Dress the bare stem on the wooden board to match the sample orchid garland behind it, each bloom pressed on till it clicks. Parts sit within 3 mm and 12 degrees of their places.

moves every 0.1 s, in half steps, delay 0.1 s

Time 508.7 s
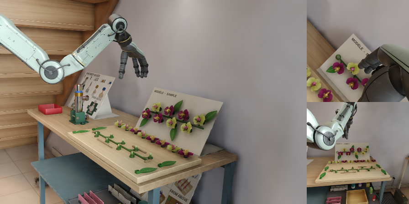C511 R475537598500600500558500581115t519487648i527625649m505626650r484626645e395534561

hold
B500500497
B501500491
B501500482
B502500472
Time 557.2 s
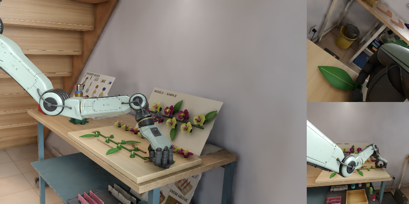C511 R512616511500600500562500422003t522539629i524570631m507552589r487548580e404562538

Rt501504498i501497498m501500496r500500496
Ri501496498
Rt501505498i501495498m500500496r500500496
Rm500500496r500500497
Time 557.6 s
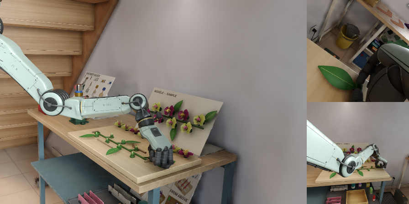C511 R512616511500600500562500422002t523540628i525570630m508552585r487549576e404562538

Rm500500496r500500497
Rt500505499m500500496r500501497
R500498500i500495498m500500496r500501497
R500488500m500500496r500501497
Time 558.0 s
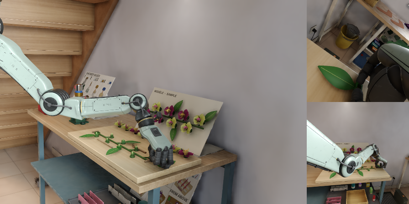C511 R512616511500600500562500422002t522540628i525570630m508552580r487549572e404562538

R500476500
R500460500m500501498r500501498
R500452502500502500500
R497452507500508500500
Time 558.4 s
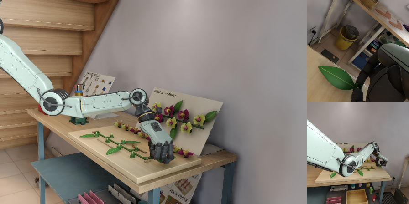C511 R512610511500600500562500422002t522540628i524570630m508553576r487550569e404562538

R491462516498516500500i501494497m500501500r500501499
R485478529498528500500
R481492540500538502500
R475500550500548502500
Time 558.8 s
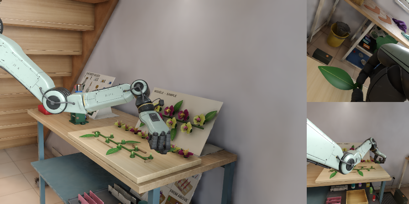C511 R510603515501600500549500413003t522540628i524569630m508554576r487551568e406561541

R472502556500554502500
R473506554500552502500
R478510545498544502500
R482514532498532502500
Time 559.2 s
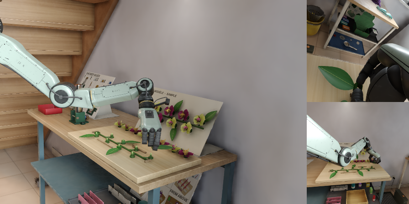C511 R504604527501600500513500401003t522540628i524569630m508554576r487552568e410556549

R490512520500520500500
R494508511500510500500
R499502504500504502500
hold
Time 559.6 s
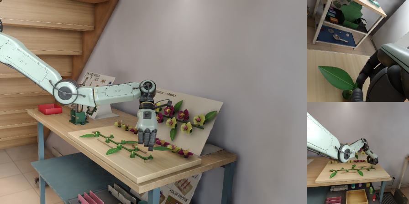C511 R502606531500600500500500400003t522540628i524569630m508554576r487551568e412553552

hold
hold
R500504500
R500510500
